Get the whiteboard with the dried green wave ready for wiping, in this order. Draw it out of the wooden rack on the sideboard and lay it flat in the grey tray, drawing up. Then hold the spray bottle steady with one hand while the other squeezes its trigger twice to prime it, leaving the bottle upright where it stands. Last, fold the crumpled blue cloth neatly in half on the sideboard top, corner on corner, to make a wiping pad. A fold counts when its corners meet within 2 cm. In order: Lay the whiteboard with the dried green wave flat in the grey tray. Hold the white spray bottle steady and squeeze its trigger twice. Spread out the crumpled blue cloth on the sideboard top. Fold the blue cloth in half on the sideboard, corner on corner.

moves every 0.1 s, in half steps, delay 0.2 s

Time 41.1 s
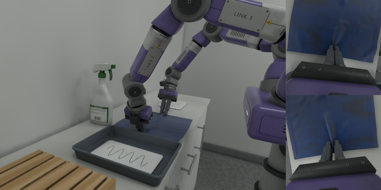C514 R528584494480588457409500542013e582473500 L501584435519588543591500458006e525470387

R502506499499500498490
R502506499499500498492
R503506500500500500495
hold
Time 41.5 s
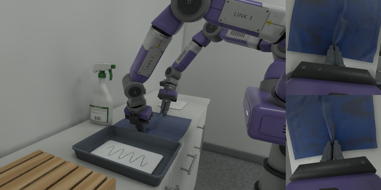C514 R528584494480588457409500542006e582473500 L501584435519588543591501458004e525470387

hold
hold
hold
hold
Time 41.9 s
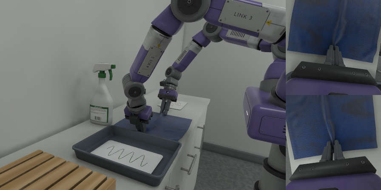C514 R528584494480588457409500542006e582473500 L501584435519588543591501458004e524470387

R502484499 L502482499
R500460500 L500460500
R494444502 L495446504
R490442503501500502500 L490442503501500502500
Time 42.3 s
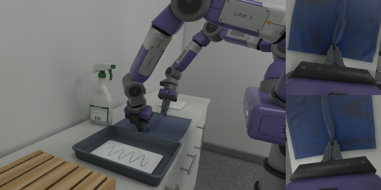C514 R528582494480588457409500542005e582472500 L501582435519588543591500458004e525469387

R477440510503500503500 L477438507501500504500
R465436512502500506500 L465436512502500506500
R458434515504500507500 L458434515504500507500
R453434516504500507500 L455434515504500507500
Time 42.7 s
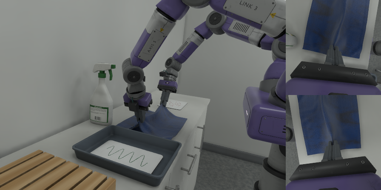C514 R525570495479588458409498542005e584463498 L498570436518588543591502458004e528460386

R453434516502500509500 L455434515504500507500
R453434516502500509500 L453434516504500507500
R453434516505500509500 L453434516505500509500
R456440517505500509500 L458438515505500509500
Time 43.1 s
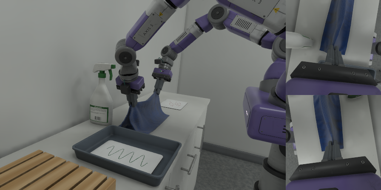C514 R516555498474588460410492542005e584458495 L488555439513588546590508458004e531454387

R474462509 L474462509
R493488504
R498500501 L498500501
hold
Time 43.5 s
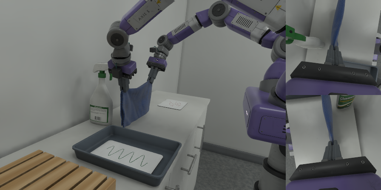C514 R507543501469588462410487542005e583456492 L480543442509587548590514458004e532452387

hold
hold
hold
hold
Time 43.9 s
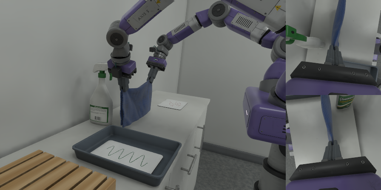C514 R507543501469587462410487542005e583456492 L480543442509587548590514458004e532452387

hold
hold
hold
hold
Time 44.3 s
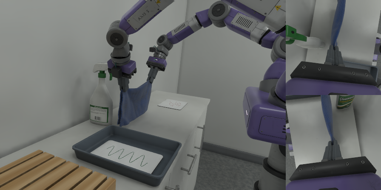C514 R507543501469587462410487542005e583456492 L480543442509587548590514458004e532452387

hold
hold
hold
hold
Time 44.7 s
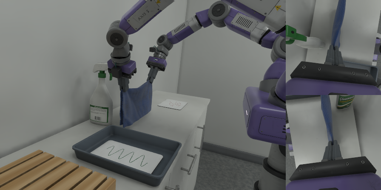C514 R507543501469587462410487542005e583456492 L480543442509587548590514458004e532452387

hold
hold
hold
hold
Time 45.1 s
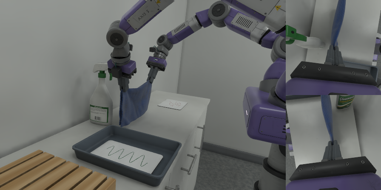C514 R507543501469587462410487542005e583456492 L480543442509587548590514458004e532452387

hold
hold
hold
hold
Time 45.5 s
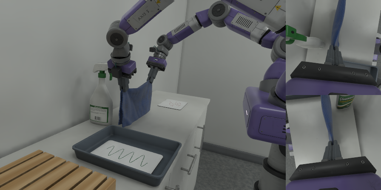C514 R507543501469587462410487542005e583456492 L480543442509587548590514458004e532452387

hold
hold
hold
hold
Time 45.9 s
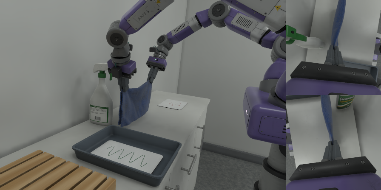C514 R507543501469587462410487542005e583456492 L480543442509587548590514458004e532452387

hold
hold
hold
hold
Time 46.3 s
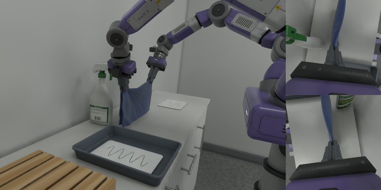C514 R507543501469587462410487542005e583456492 L480543442509587548590514458004e532452387

hold
hold
hold
hold
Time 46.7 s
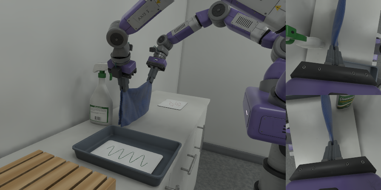C514 R507543501469587462410487542005e583456492 L480543442509587548590514458004e532452387

hold
hold
R524514488 L522516489
R547530478e530478514 L547532478
R557536475501500504500 L559536473501500504500
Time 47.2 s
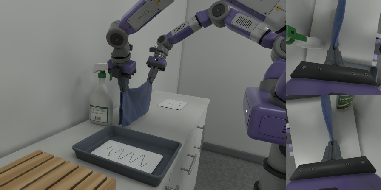C514 R507543501469587462410487542005e583456492 L480543442509587548590514458004e532452387

R557536475502500506500 L557536475502500506500
R556540473505500509500 L554540474504500507500
R555542471506498510500 L553544473505500512500
R556544473506500513500 L556544473507500515500
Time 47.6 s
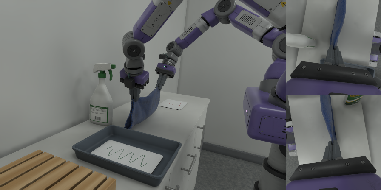C514 R520551495467587464411483542005e590451495 L493551437506587549589517459004e534447381

R556544476506500516500 L556546473507500515500
R553546476506500516500 L554548474507500515500
R552548474509500516500 L554550474507500515500
R552548474509500516500 L549548474506500516500e471596377
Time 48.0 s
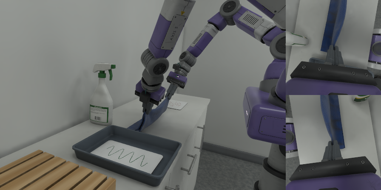C514 R531560490459585467413473541005e600451502 L504560432498585553587527460004e531448368

R551544477507500518500 L546542476507500518500e482600394
R548540480506500516500 L546536479506500513500e492586420
R546534479506500516500 L544532481504500507500e499570443
R544530478506500513500 L546530479500500503500e501550465
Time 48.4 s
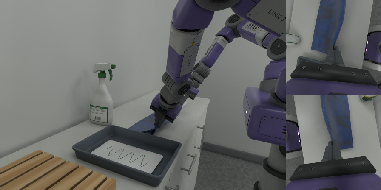C514 R542571485449581472417461538005e615463515 L515571426488582556583539461004e525467343

R546526479505500512525 L546526479497500500526e501536480
R546522479505500512500 L546524479493500498500e500526487
R541520480503500510500 L541522480493500498500e499522490
R524510488502500506500 L524512488
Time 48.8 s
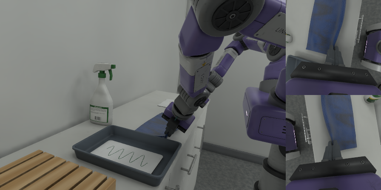C514 R554578480440576476422450536004e632479522 L526578421486581556582542461004e525479334

L507502496
R500500500
R500500500 L500500500
hold
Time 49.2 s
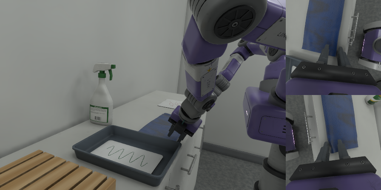C514 R558580478437574477424446535030e640486523 L531580419486583555582540460030e525482332

hold
hold
hold
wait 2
R501500502
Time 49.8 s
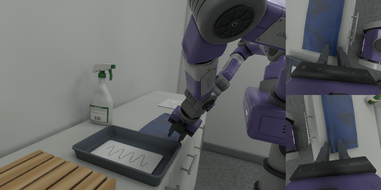C514 R558580478437574477424446536030e640486523 L531580419486583554582540460030e525482332

hold
hold
hold
R514484504 L502482487
R526466509500500500530 L503462476499500498530
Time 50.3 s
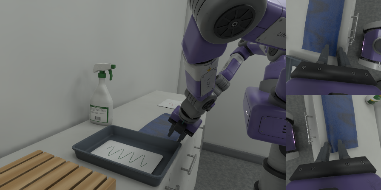C514 R558580478437574477424446536030e640486523 L531580419486583554582540460030e525482332

R522452513498500494500 L499450477499500496500
R509448516495500488500 L491444487499500493500
R490442519492498481500 L480440496498500489500
R480436520489498478500 L476436500497500487500
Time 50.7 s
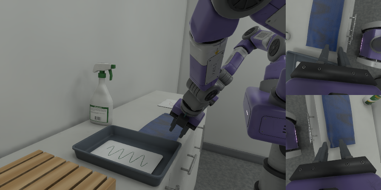C514 R562573480438575477423448536038e643476522 L531573415487583554583539460030e528472331

R477430520488500476500 L473434502495500485500
R477430520488500476500 L473432502497500487500
R474428522489500478500 L471430506497500487500
R476430521490500477500 L473434505498500486500
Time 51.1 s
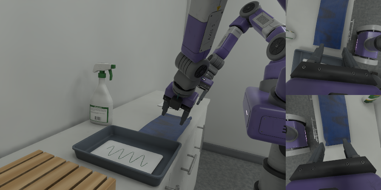C514 R559557484453583470415466539060e630450511 L526557415496585552587528459060e535448341

R485454513494500484500 L481456503498500491500
L494486500
hold
R500502500 L501500502500500500500
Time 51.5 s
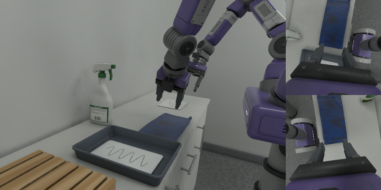C514 R555545488464586465411480541060e619434497 L521546415503586551589521459060e546431356

hold
hold
hold
hold
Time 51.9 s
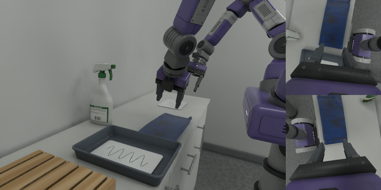C514 R555545488464586465411480541060e619434497 L521546415503586551589521459060e546431357

hold
hold
hold
hold
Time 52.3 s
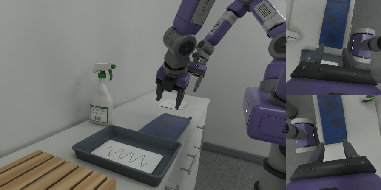C514 R555545488464586465411480541060e619434497 L521546415503586551589521459060e546431357

hold
hold
hold
hold
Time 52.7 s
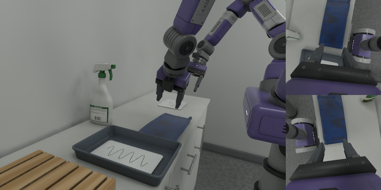C514 R555545488464586465411480541060e619434497 L521546415503586551589521459060e546431357

done
